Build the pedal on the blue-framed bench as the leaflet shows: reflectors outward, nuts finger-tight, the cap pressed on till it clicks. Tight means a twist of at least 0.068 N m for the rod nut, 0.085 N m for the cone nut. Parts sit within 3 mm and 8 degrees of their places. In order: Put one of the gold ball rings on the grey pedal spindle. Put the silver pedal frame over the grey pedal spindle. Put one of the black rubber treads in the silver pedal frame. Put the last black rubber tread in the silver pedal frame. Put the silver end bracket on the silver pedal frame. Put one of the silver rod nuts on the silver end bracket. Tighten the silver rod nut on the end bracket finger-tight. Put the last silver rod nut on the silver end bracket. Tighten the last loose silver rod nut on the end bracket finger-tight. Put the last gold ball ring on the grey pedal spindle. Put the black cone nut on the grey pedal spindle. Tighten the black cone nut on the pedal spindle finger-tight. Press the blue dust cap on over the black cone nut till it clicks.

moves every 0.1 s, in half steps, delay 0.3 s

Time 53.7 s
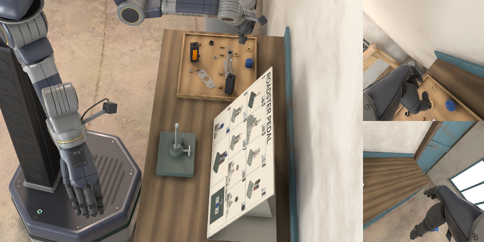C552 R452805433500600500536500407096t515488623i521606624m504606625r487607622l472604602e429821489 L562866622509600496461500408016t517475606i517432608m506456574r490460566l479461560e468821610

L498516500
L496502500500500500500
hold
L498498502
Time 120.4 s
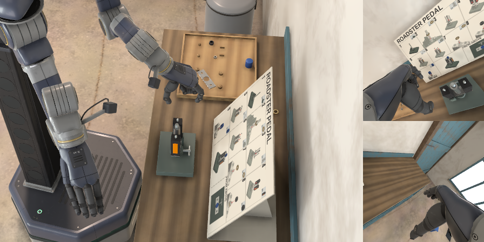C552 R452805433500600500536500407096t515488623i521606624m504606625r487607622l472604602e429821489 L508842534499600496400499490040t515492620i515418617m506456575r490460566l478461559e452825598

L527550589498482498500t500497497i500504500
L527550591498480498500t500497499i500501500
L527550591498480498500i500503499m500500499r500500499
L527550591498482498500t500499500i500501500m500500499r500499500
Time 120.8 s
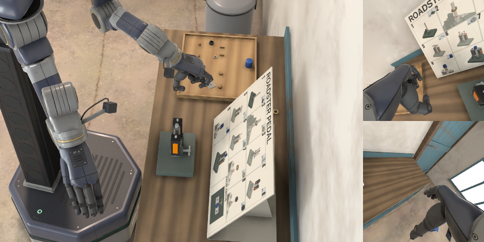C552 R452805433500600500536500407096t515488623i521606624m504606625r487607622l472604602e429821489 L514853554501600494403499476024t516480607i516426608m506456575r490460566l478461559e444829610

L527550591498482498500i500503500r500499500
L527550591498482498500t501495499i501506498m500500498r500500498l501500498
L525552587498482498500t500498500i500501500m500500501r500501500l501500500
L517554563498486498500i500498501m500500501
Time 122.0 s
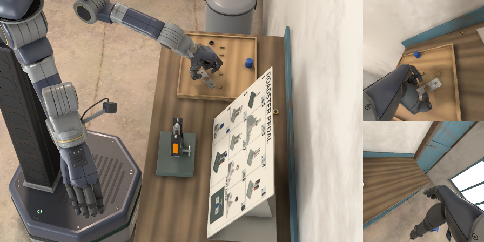C552 R452805433500600500536500407096t515488623i521606624m504606625r487607622l472604602e429821489 L525878588504600492412500453020t517477607i517429608m506456574r490460566l479461560e432831621

L500518502
L500514502
L498510502
hold
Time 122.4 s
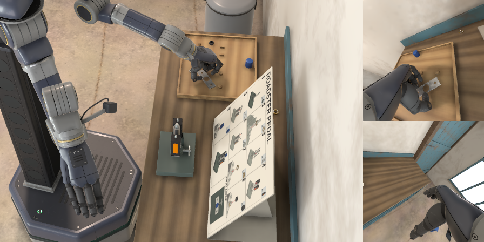C552 R452805433500600500536500407096t515488623i521606624m504606625r487607622l472604602e429821489 L526880588504600492412500452020t517477607i517429608m506456574r490460566l479461560e432831621

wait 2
Lt501495500i500505500
hold
Li501505500
Li501505500
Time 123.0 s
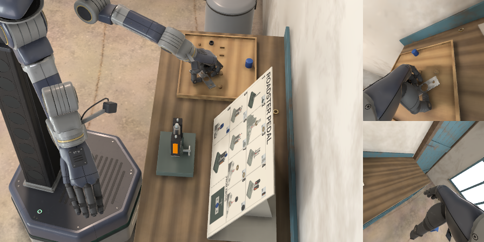C552 R452805433500600500536500407096t515488623i521606624m504606625r487607622l472604602e429821489 L526882588504600492412500452020t517477607i517429608m506456574r490460566l479461560e432831621

Lt500499500i501505500
Lt500498500i500505500
Lt500500499i500502499
Lt500496497i500504497m500500498r500499498l500500498
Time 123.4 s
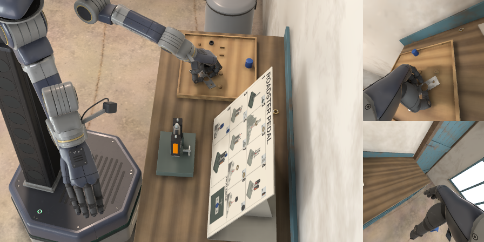C552 R452805433500600500536500407096t515488623i521606624m504606625r487607622l472604602e429821489 L526882588504600492412500452012t517473607i518435608m506456574r490460566l479461560e432831621

Lt500493496i501507495m500500497r500500497
Lt500492497i501508496m500500497r500500497l501500497
Lt500492497i502511496m500500497r500500497l501499497
Lm500500497r500500497
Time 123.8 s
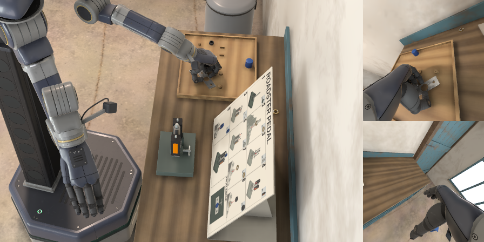C552 R452805433500600500536500407096t515488623i521606624m504606625r487607622l472604602e429821489 L526882588504600492412500452011t518473607i518436608m506456573r490460565l479461559e432831621

Lm500500497r500500497l500500498
Li502510495m500500497r500500497l500500498
hold
Lm500500497r500499497l500499498
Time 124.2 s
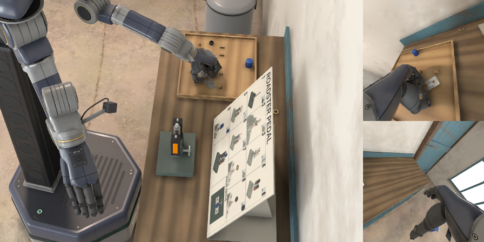C552 R452805433500600500536500407096t515488623i521606624m504606625r487607622l472604602e429821489 L526882588504600492412500452011t518472607i518436609m506456569r490460561l479460555e432831621

L498490502
L498466502m500500497l500499498
L500458500
L500476500m500499498r500499499l500499499
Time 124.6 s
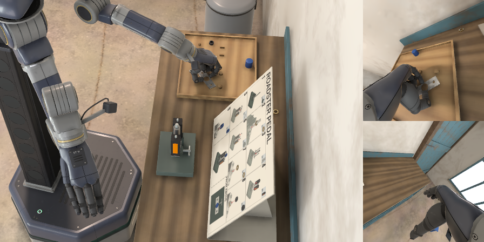C552 R452805433500600500536500407096t515488623i521606624m504606625r487607622l472604602e429821489 L526881588504600492412500452011t518472607i518436609m506456565r490459557l478460553e432831621

hold
hold
L498468502500502500500r499498499
L496436496500506500500
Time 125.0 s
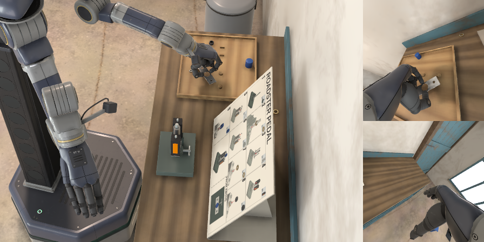C552 R452805433500600500536500407096t515488623i521606624m504606625r487607622l472604602e429821489 L526876588504600492412500452011t518472607i518436609m506456563r490459557l478459551e432831621

L490428472500510500500
L481432443498514500500
L476444423498516500500
L473458415500518500500
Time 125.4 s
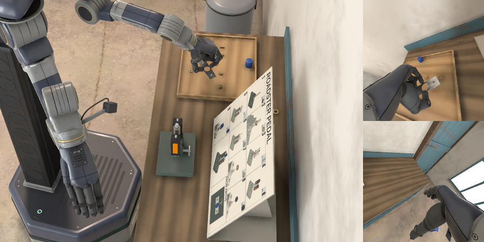C552 R452805433500600500536500407096t515488623i521606624m504606625r487607622l472604602e429821489 L525865585504600492410500456011t518472607i518436609m506455563r490457556l478458551e434831620

L471466411500518500500
L471468409500518502500
L471468409498518502500
L471468411498520500500
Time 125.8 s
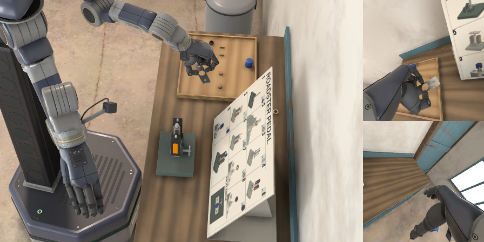C552 R452805433500600500536500407096t515488623i521606624m504606625r487607622l472604602e429821489 L519855567503600491405500468011t518472607i518436608m506455563r490457556l478458551e439831616

L471468411498520500500
L469468412498518500500
L471468411498518500500
L471468411498518500500
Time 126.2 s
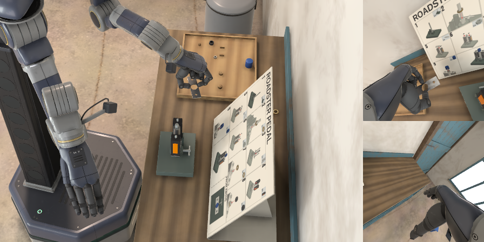C552 R452805433500600500536500407096t515488623i521606624m504606625r487607622l472604602e429821489 L514849549501600491402499481011t518472607i518436608m506455563r490457556l478458551e445829610

L471468411498518502500
L471470413500518502500
L476478425498516500500
L481492443498512500500
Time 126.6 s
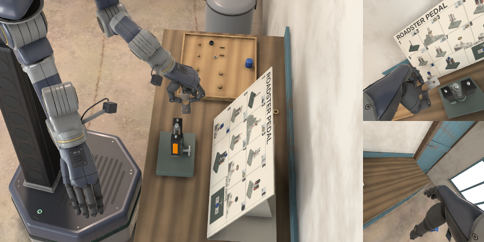C552 R452805433500600500536500407096t515488623i521606624m504606625r487607622l472604602e429821489 L507842528500599490400499494011t518472607i518436608m506455563r490457556l478458551e451825599

L488512469498508500500
L493526488
L496520498
hold
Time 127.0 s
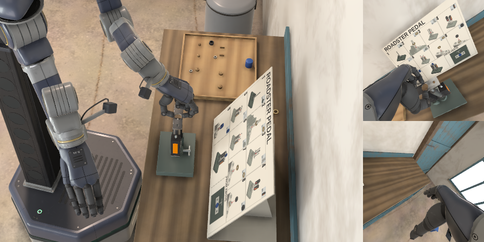C552 R452805433500600500536500407096t515488623i521606624m504606625r487607622l472604602e429821489 L502840512498599490400498506011t518472607i518436608m506455563r490457556l478458551e455820588

hold
L500504506496502502500
L500510508494502506500
L500516506
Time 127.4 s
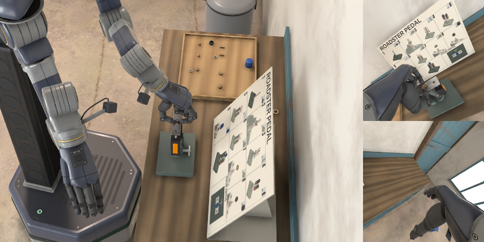C552 R452805433500600500536500407096t515488623i521606624m504606625r487607622l472604602e429821489 L502843512498599489400498506011t518472607i518436608m506455563r490457556l478458551e454820589

L500518502498500502500
L498518502
L498512502
L498510502
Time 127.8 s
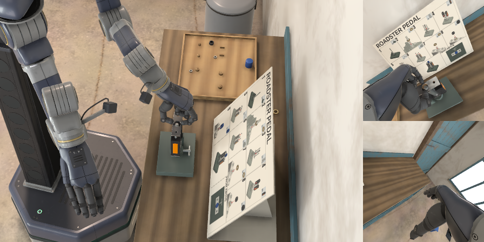C552 R452805433500600500536500407096t515488623i521606624m504606625r487607622l472604602e429821489 L502846512495599487400496507011t518472607i518436608m506455563r490457556l478458551e454821591

L498508504
L498506504
hold
hold
